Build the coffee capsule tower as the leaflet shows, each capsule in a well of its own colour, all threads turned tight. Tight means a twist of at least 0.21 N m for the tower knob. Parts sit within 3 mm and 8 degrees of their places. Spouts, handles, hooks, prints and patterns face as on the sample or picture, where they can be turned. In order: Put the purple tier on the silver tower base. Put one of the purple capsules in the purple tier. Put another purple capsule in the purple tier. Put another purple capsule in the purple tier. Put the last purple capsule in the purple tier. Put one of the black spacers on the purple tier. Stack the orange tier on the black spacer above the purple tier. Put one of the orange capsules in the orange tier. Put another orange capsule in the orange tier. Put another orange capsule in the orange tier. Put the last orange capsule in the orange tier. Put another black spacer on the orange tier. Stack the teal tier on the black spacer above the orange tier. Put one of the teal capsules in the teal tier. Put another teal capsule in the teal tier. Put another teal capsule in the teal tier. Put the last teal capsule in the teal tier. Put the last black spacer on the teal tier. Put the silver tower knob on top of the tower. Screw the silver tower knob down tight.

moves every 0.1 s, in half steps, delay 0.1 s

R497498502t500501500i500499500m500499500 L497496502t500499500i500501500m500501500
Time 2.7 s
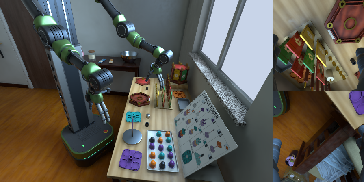C532 R450621394500600500572500430126t500425646i512574647m488574647e398535433 L534627489500600500428500570126t500575645i512426647m488426647e478537519

R495498499498496501500t500509500i500491500m500491500 L499494498501504497500t500491500i500509500m500509500
R493498495496490500500t500512500i500488500m500488500 L503490494502510496500t500488500i500512500m500512500
R489502485491476501500t500511499i500489499m500489499 L512482484504524491500t500489500i500511500m500511500
R485506474487460501500t500510499i500490499m500490499 L524472474505542485500t500489500i500511500m500511500
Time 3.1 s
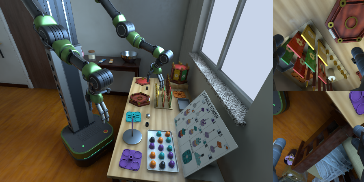C532 R450621393500600499574499432111t500435646i512563647m488563647e398535433 L535626488501600501431500572112t500565646i512436647m488436647e478537519

R479510464480446502500t500511500i500489500m500489500 L534458464509558479500t500489500i500511500m500511500
R473510458476434502500t500512500i500488500m500488500 L541446455511570475500t500489500i500511500m500511500
R464502458474428499500t500512500i500488500m500488500 L537430453512576472500t500489500i500511500m500511500
R457490462473424497500t500512500i500488500m500488500 L528416456512578472500t500489500i500511500m500511500
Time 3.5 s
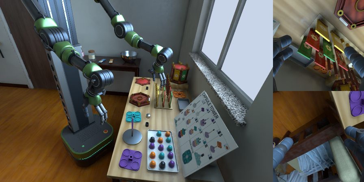C532 R447623387501599488591494458084t500449645i512550647m488550647e397538436 L541620482513599503458503591086t500552646i512449647m488449647e475537515

R444474472472422496500t500512500i500488500m500488500 L516400463508578470500t500489500i500511500m500511500
R433456481471422494500t500512500i500488500m500488500 L505388469505578469500t500489500i500511500m500511500
R425440490472422491500t500512500i500488500m500488500 L499382475502578468500t500489500i500512500m500512500
R418430494474424487500t500512500i500488500m500488500 L498378476500578468500t500488500i500512500m500512500
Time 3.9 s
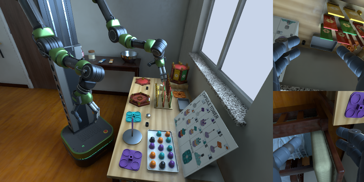C532 R439619382513596476599488503056t500463646i512536647m488536647e383551446 L545604476529596497502502600059t500539646i512462647m488462647e465545517

R416426495475424485500t500505500i500496500m500496500 L499384478496576470500t500488500i500512500m500512500
R416424495477422484500t500510498i500492499m500492499 L500392479493570472500t500494499i500505499m500505499
R421428495480426482500t500504500i500496500m500496500 L500412484493558476500t500483494i500514496m500514496
R426432497483432480500t500502500i500498500m500498500 L500434488494542482500t500494498i500504499m500504499
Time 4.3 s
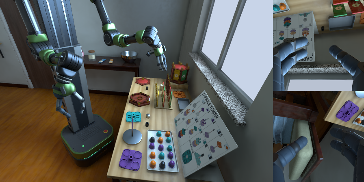C532 R426607381532591474587482546035t500474645i512526646m488526646e362561460 L545585471540590480543501590036t500527645i512474646m488474646e455553524

R440444496487444482500t500514496i500489497m500489497 L500458493496526489500t500486496i500511498m500511498
R457458497490460487500t500501500i500499500m500499500 L501480497497514495500t500504502i500498501m500498501
R473474497493474492500t500508498i500493499m500493499 L500492500t500507503i500496502m500496502
Rt500494502i500503501m500503501
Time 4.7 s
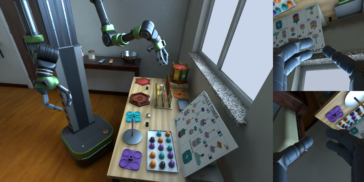C532 R417598380548586480567479571023t500481644i512521645m488521645e350564470 L545578470542587472556500583020t500518643i512481645m488481645e452555527

Ri500503501m500503501 Li500497501m500497501
hold
hold
hold
hold
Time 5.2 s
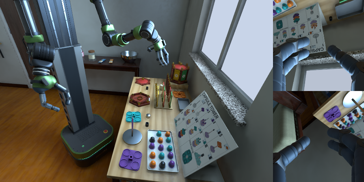C532 R416597380549585481564479574030t500476645i512523646m488523646e348564471 L546578470542586472557500582031t500524646i512477647m488477647e451555527

hold
R498498504
L497498502
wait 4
B503501502
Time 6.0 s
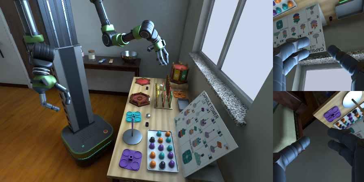C532 R416597380549585481564479574030t500476645i512523646m488523646e348564471 L545578470542586472557500582031t500524646i512477647m488477647e451555527

R498498501 B511502506
B521505512
B531507519
L510506497 B539509524
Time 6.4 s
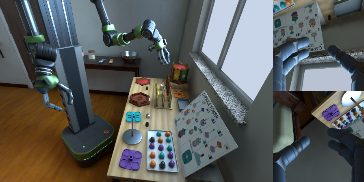C532 R421596379550585482563479575030t500476645i512523646m488523646e353564468 L549577471542586472555500584031t500524646i512477647m488477647e455555526

B546511527
B549512529
B550512530
B549512530
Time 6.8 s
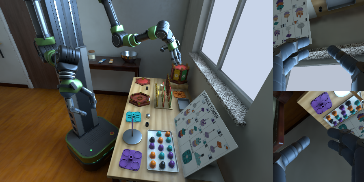C532 R451597373551585486557479580030t500476645i512523646m488523646e375564457 L571578475544587476548500588031t500524646i512477647m488477647e472555523

B546511528
B540510524
B532508519
B523505514
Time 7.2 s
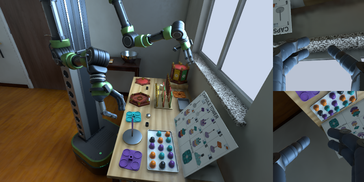C532 R482597370552585490550479584030t500476645i512523646m488523646e398564448 L593578482546587480541500591031t500524646i512477647m488477647e490555522

B513502508
hold
hold
hold
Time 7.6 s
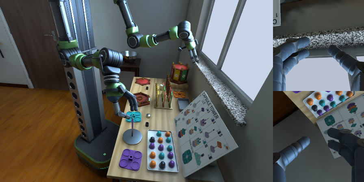C532 R492597370552585492547479586030t500476645i512523646m488523646e406564445 L601579485546587481538500592031t500524646i512477647m488477647e495556522

hold
hold
hold
hold
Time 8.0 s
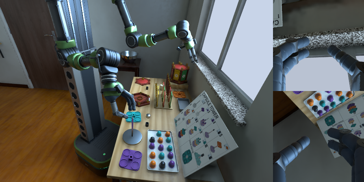C532 R491597370552585492547479586030t500476645i512523646m488523646e406564445 L599578485547586481538500592031t500524646i512477647m488477647e496555521

hold
hold
hold
R498504501 L498504501
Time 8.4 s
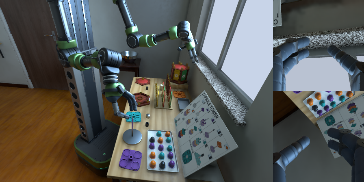C532 R492597370552585492547479586030t500476645i512523646m488523646e406564445 L600578485546586481538500592031t500524646i512477647m488477647e496555521

R500514500e503514497 L500514500e504512499
R502528499e503530497 L500528500e504528499
R500542500e503546497 L500542500e504544499
R498552501e502552499 L498552501e502552499
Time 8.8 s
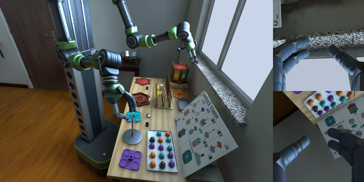C532 R491599370552585492547479586030t500476645i512523646m488523646e406566445 L600580485546586481538500592031t500524646i512477647m488477647e496557521

R497564503e500554500 L498562501e500554500
R497562503e500554500 L497562503e500554500
R499558503e502554499 L497558503e500554500
R498554501e501554497 L499554503e502554499
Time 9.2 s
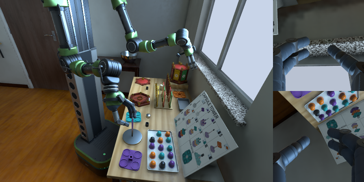C532 R491609370552585492547479586030t500476645i512523646m488523646e406574445 L600590485546586481538500592031t500524646i512477647m488477647e495566521

R498554501e501554497 L498554501e502554499
R498552501e501554497 L498552501e502554499
R498552501e501554497 L498552501e502554499
R498552501e501554497 L498552501e502554499
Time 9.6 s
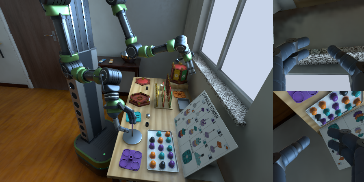C532 R491618370552585492547479586030t500476645i512523646m488523646e406583445 L600599485547586481538500592031t500524646i512477647m488477647e495575522

R498550501e503554497 L498550501e502554499
R498552501e503554497 L499550503e502554499
R498552501e503554497 L499550503e502554499
R498554501e502554499 L499554503e502554499
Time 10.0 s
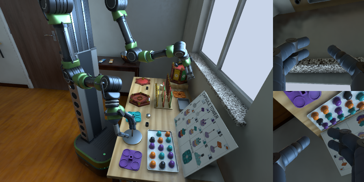C532 R491627370552585492547479586030t500476645i512523646m488523646e406592445 L600608485547586481538500592031t500524646i512477647m488477647e495584522

R499554503e502554499 L498554501e502554499
R499552503e502554499 L498554501e502554499
R499554503e502554499 L498554501e502554499
R498552501e501554497 L498552501e502554499
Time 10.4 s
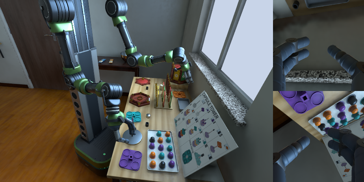C532 R491636370552585492547479586030t500476645i512523646m488523646e406601445 L600617485547586481538500592031t500524646i512477647m488477647e495593522

R498546501e503554497 L498546501e504552499
R498536501e505550496 L498536501e505548496
Re505534496 Le505532496
R498510501
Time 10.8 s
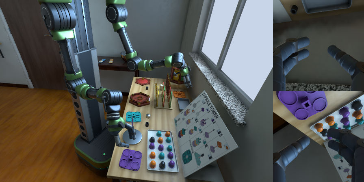C532 R491644370552585492547479586030t500476645i512523646m488523646e406610445 L600625485546586481538500592031t500524646i512477647m488477647e496601521

hold
hold
R498502501
R500508500
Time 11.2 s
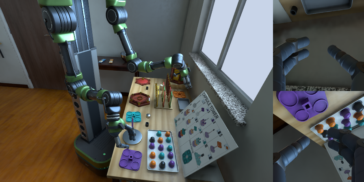C532 R491645370552585492547479586030t500476645i512523646m488523646e406612445 L600626485547586481538500592031t500524646i512477647m488477647e496604521

R501518497
R504538494
R508556491
R509568489
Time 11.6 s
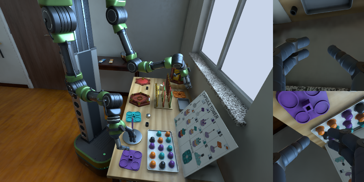C532 R492649369552585492547479586030t500476645i512523646m488523646e407612445 L600626485546586481538500592031t500524646i512477647m488477647e496604521

R509570489
R506558494
R501542497
R498524501
